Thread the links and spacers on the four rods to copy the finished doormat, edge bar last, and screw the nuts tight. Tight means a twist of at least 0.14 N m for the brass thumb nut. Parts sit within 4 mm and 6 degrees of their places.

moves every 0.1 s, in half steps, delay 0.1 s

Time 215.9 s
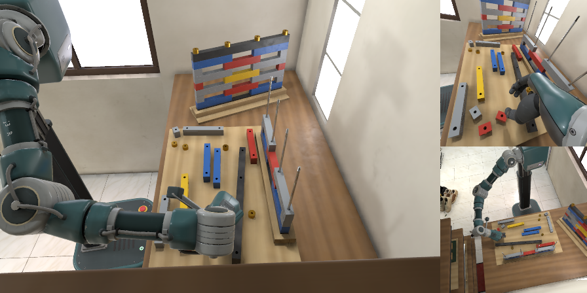C544 R484656347466592522552499586033t514523624i523571625m507571625r490540566l479539559e410604324

R475558486
R489540496
R496520500
R499504502500500500500
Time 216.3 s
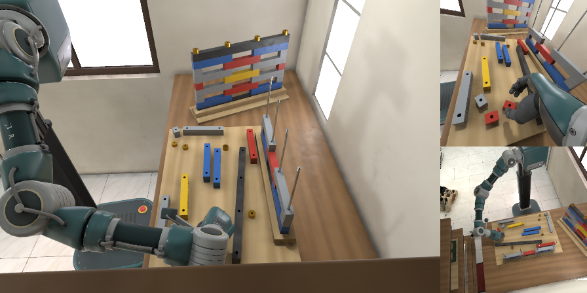C544 R481665345466592521551499586033t514523624i523571625m507571625r490540566l479539559e409607325

hold
hold
R496512503
R496526503
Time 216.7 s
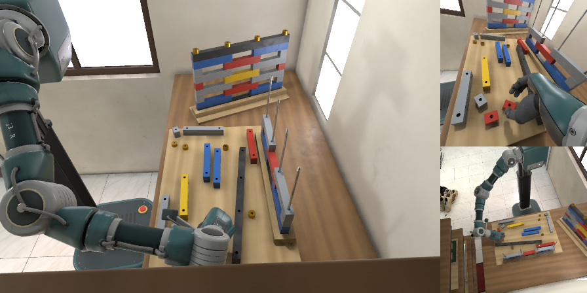C544 R481666345466591522551499586033t514523624i523571625m507571625r490540566l479539559e409608326

R498538504
R499540502t501503500i500498500m500497500
R496532503t501505500i500496500m500495500
R496522503m500495500
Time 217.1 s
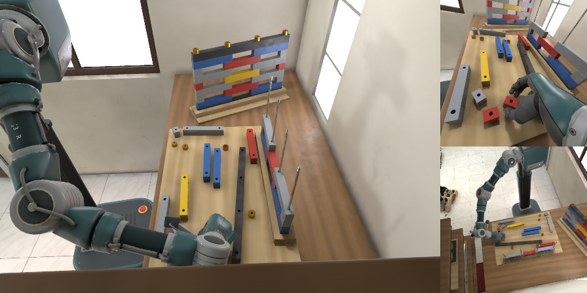C544 R481674346466591522551499586028t515526624i523569625m507568625r490540566l479539559e411611329

Rt500504500i500496500m500495500
Rt500504500i500496500m500495500
Rt500504500i500496500m500495500
Rt500499500i500496500m500499500
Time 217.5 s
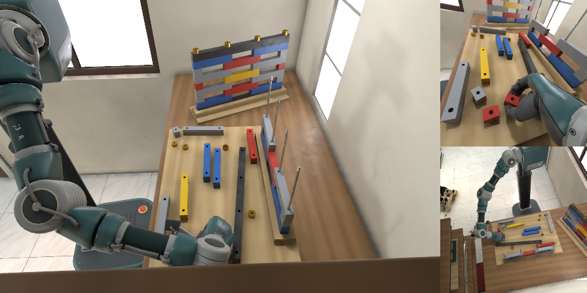C544 R481676346466591522551499586020t515529625i523564625m507563626r490540566l479539559e411611329

R497496501t500503499i500499500m500498499
R497480501t500510497i500497499m499495498r500500498l500500499
R498458504t501517495i499495498m499492497r500500497l500500497
R503434515500502500500t502518495i499493498m499491497
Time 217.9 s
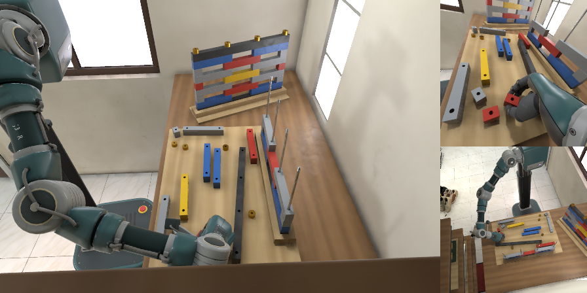C544 R481672346466591522551499586018t515530624i524563625m506563626r490540564l479540558e410610328

R509422533500504500500m500491496r500500497l501500497
R517426555500514500500t501516495i499492498r500500497e492480482
R525436571500524500500r500500497l501501498
R529440584500528500500r500500497l500500498
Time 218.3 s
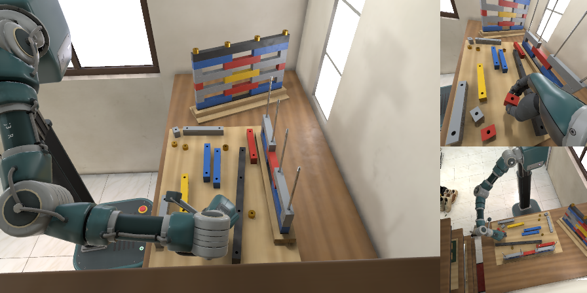C544 R485658355468591524559499581017t516531624i523563625m506562625r490540561l479540555e407606324

R534440592500528500500
R535440595500528500500r500501497l500500498
R535440595503528499500
R533438594503528499500
